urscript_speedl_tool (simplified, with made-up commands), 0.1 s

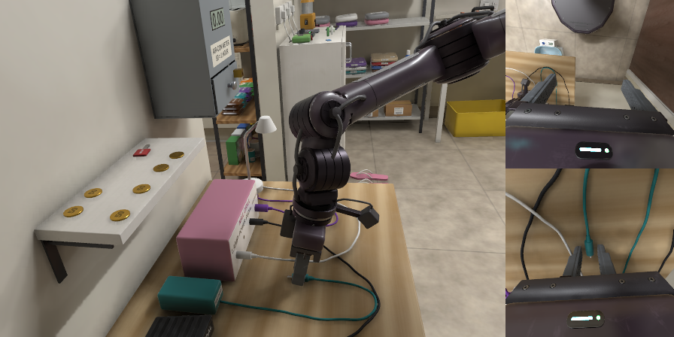R 38 467 533, -21 98 4, -19 0 -98, 25. L 224 127 229, 0 100 0, -21 0 -98, 110. Base. Camera 489, -4 44 90, 100 10 0

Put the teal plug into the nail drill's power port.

right: speedl(in_tool([0.003, -0.007, 0.012, 0.00, 0.00, 0.00]), a=5)
right: rq_move(196)
left: speedl(in_tool([0.000, 0.000, 0.000, 0.00, 0.00, 0.00]), a=5)
left: rq_move(0)
set_base([0.000, 0.000, 0.00])
